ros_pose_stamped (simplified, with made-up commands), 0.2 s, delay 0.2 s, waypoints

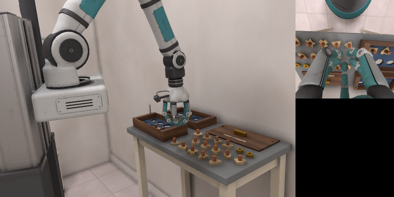R 446 142 108, 0 0 -100, 51 86 0, 26, tips 0 -21 147, 20 -6 147, 13 17 147, -12 17 146, -20 -7 146. Base. Camera 136 -840 463, 19 95 -24, 97 -21 -8
pose: {position: {x: 0.4465, y: 0.1417, z: 0.1077}, orientation: {x: -0.264, y: -0.964, z: -0.002, w: 0.001}}
gripper: {position: 0.0264}
thumb: {thumb_x: 0.0000, thumb_y: -0.0212, thumb_z: 0.1465}
index: {index_x: 0.0204, index_y: -0.0064, index_z: 0.1466}
middle: {middle_x: 0.0127, middle_y: 0.0172, middle_z: 0.1467}
ring: {ring_x: -0.0124, ring_y: 0.0170, ring_z: 0.1464}
little: {little_x: -0.0203, little_y: -0.0069, little_z: 0.1463}
base: {forward: 0.0000, left: 0.0000, turn_left: 0.000}

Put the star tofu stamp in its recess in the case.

pose: {position: {x: 0.4783, y: 0.0529, z: 0.0777}, orientation: {x: -0.268, y: -0.964, z: 0.001, w: -0.001}}
gripper: {position: 0.0255}
thumb: {thumb_x: 0.0000, thumb_y: -0.0209, thumb_z: 0.1466}
index: {index_x: 0.0208, index_y: -0.0064, index_z: 0.1466}
middle: {middle_x: 0.0132, middle_y: 0.0173, middle_z: 0.1469}
ring: {ring_x: -0.0123, ring_y: 0.0169, ring_z: 0.1465}
little: {little_x: -0.0207, little_y: -0.0072, little_z: 0.1466}
base: {forward: -0.0005, left: -0.0003, turn_left: 0.000}
